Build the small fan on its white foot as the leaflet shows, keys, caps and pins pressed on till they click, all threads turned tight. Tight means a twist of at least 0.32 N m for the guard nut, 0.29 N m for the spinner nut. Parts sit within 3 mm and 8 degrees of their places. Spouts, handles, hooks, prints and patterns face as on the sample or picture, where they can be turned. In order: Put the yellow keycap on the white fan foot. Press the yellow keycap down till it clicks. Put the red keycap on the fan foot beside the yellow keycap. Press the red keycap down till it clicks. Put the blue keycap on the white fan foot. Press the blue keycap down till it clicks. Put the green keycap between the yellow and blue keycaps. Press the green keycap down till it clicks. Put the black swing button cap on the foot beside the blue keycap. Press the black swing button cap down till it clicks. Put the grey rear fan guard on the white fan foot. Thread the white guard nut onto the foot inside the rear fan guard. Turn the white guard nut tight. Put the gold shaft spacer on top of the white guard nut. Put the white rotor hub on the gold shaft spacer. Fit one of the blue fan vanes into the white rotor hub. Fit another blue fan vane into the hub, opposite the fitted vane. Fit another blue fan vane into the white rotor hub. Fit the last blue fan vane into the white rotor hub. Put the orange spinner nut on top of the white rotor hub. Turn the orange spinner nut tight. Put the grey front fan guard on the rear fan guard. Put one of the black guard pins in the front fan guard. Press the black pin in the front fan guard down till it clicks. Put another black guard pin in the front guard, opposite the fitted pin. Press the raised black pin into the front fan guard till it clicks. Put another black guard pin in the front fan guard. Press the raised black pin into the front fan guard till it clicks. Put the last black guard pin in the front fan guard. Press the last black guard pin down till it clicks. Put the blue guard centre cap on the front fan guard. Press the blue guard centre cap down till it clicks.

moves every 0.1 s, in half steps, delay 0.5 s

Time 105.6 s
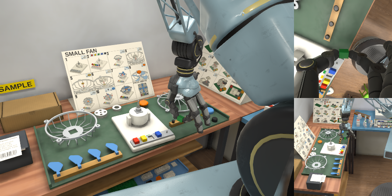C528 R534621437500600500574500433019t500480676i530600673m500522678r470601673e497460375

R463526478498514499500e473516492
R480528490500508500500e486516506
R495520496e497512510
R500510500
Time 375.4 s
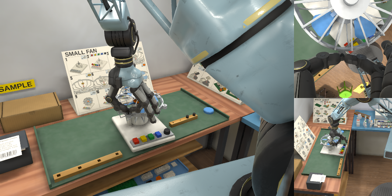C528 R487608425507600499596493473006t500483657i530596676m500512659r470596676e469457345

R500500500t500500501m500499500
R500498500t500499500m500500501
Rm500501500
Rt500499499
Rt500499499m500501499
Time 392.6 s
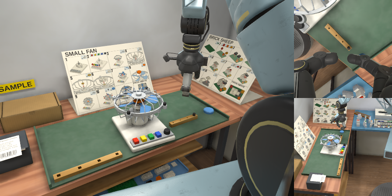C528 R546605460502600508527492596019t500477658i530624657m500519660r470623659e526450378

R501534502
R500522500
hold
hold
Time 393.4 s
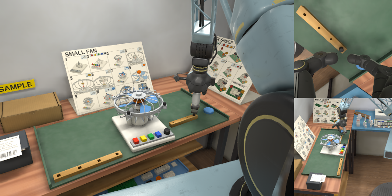C528 R557628466502600507527493596019t500477658i530624657m500520660r470623659e533466393

R499522498
R500532500
R500536500
R500528500
R501518498
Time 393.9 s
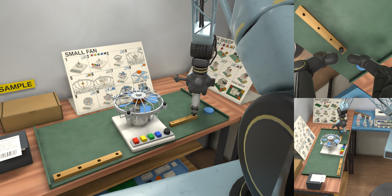C528 R557629466502600507527493596019t500477658i530624657m500520660r470623659e534467393

R502506501
hold
Rt500499500m500498500
R500500500t500503500m500495500
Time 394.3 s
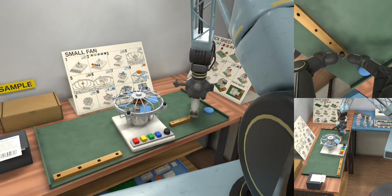C528 R556635466502600507527493596019t500477658i530624657m500520660r470623659e534470396

hold
Rt500504500m500495500
Rt500504500m500495500
Rt500504500m500495500
Rt500499500m500499500
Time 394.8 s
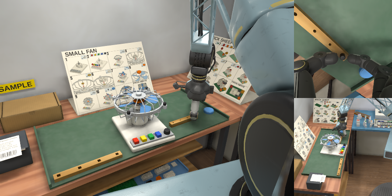C528 R556637466502600507527493596019t500477658i530624657m500519660r470623659e535472397

Rt500501499i500498502m500497498r500501499
Rt500502498i500495504m500495497r500496503
Ri500493506m500496497r500493506
Rt500503499i500492506m500495498r500493506
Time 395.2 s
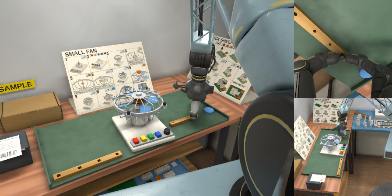C528 R556637466502600507527493596010t500480658i530624657m500514660r470623659e535472397

Rt500503499i500492506r500495503
Ri500492506r500496503
R500498500i500492505r500497502
R500488500i500492505r500495504
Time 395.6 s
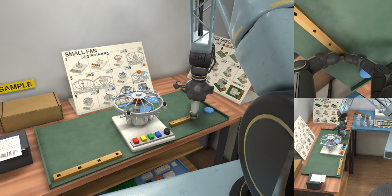C528 R556637466502600507527493596008t500481658i530623658m500513660r470621660e535472397

R500472500i500492505r500497502
R498452499499502502500e487472479
R494438498i500494503e483464472
R482422497e476452461
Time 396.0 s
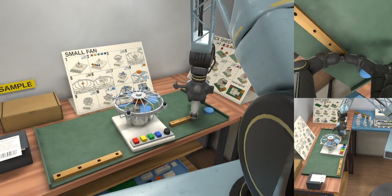C528 R556637466502600507527493596008t500481658i530613666m500512660r470612667e535472397

R472410496498502499500i500497502r500499501e471446451
R453406496
R439414496500504500500
R422428495r500502499
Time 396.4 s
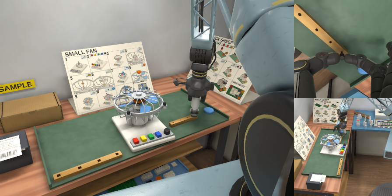C528 R556631466502600507527493596008t500481658i530604671m500512660r470609670e534468395

R412438492498502499500
R404452492498502499500
R398460492498504499500
R396470491
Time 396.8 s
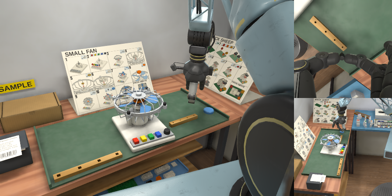C528 R551614465502600507528493596008t500481658i530600674m500512660r470609670e528458385

R394476493500502500500
R394484493500502500500
R394488493500504500500
R392494490
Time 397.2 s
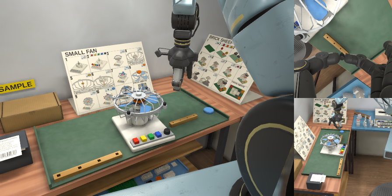C528 R533600464502600507530493595008t500481658i530600674m500512660r470609670e518451376

R392496490499502502500
R392498492499502502500e443516482
R394502493e440520484
R400514492500502500500e447524490
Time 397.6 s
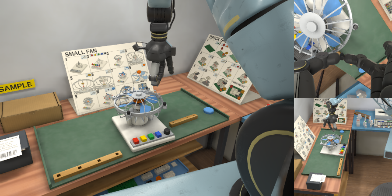C528 R512595462502600507532493594008t500481658i530600674m500512660r470609670e507449369

R414524493
R441534494500502500500
R463538497
R484534499
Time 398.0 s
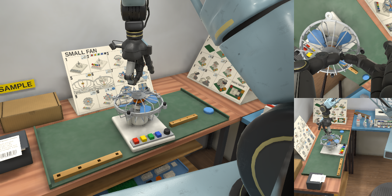C528 R489594460502600506535493594008t500481658i530600674m500512660r470609670e496452365

R496524501
hold
hold
hold
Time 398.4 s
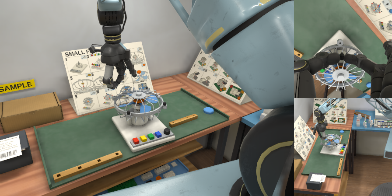C528 R472598459503600506536493593008t500481658i530600674m500512660r470609670e486457364

hold
R501504502499500504500
R503506505498500506500
R503510505
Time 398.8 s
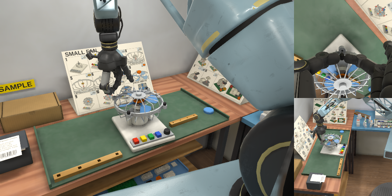C528 R469604459503600506536493593008t500481658i530600674m500512660r470609670e484460366

R502512501
R499510498
R500506500
R502504501
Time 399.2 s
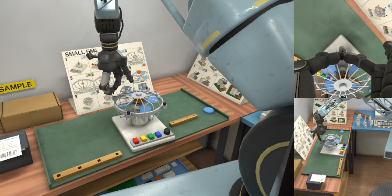C528 R469604459501600506536494593008t500481658i530600674m500512660r470609670e484460367

hold
R502502499
R502502499
hold
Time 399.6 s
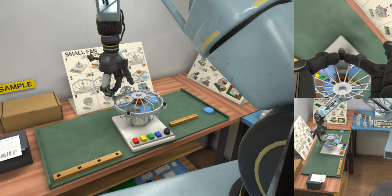C528 R469606459500600506536495593008t500481658i530600674m500512660r470609670e485461368

R500502500
hold
hold
hold
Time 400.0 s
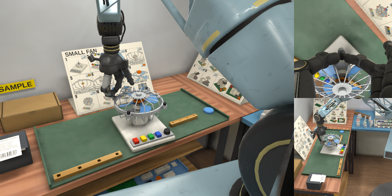C528 R470607459500600506536495593008t500481658i530600674m500512660r470609670e485461369

R500500500t500506497i500503498m500490495r500504497
R500502500t500511494m500483490
R500504500t500514492i500500499m500478486r500502499
R500506500t500514492i500496502r500500499
